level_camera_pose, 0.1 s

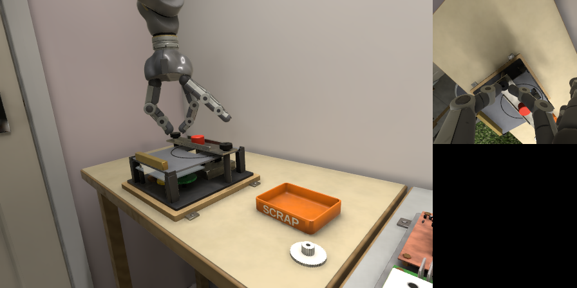R -109 105 622, 1 100 -1, 100 -1 4, 12, tips 0 -19 176, 30 124 157, 0 16 178, -30 125 157. Camera 1028, -2 25 97, 100 7 0
R473526406501600499600499504012t500500500i500500500m500500500r500500500

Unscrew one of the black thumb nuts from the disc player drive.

R473526405501600499592498462012
